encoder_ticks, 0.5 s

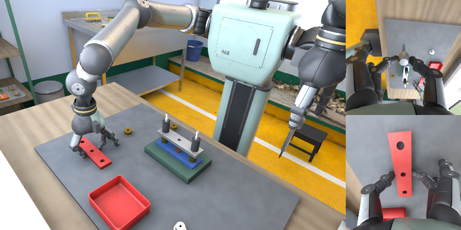R joints 102 11 -130 50 -68 33 -42, 694 -200 30, -1 0 -100, -99 11 1, 36, tips 0 -27 145, 23 81 144, 0 26 147, -23 78 145. L joints 152 34 -140 98 -76 46 -48, 514 290 295, 0 -1 -100, 99 -10 1, 20, tips 0 21 145, 23 -78 145, 0 -17 146, -23 -78 145. Torso joints 674. Base. Camera 997 300 532, -70 -47 -54, -60 80 8
3213,2169,569,2614,1278,2425,1565,36,0,-27,145,23,81,144,0,26,147,-23,78,145,3780,2429,456,3169,1179,2575,1507,20,0,21,145,23,-78,145,0,-17,146,-23,-78,145,674,0,0,2048

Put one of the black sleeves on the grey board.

3308,2193,612,2707,1205,2431,1587,48,0,-34,145,23,98,133,0,32,147,-23,98,133,3781,2429,456,3169,1178,2576,1507,5,0,8,140,23,-79,145,0,2,137,-23,-79,145,674,0,0,2048
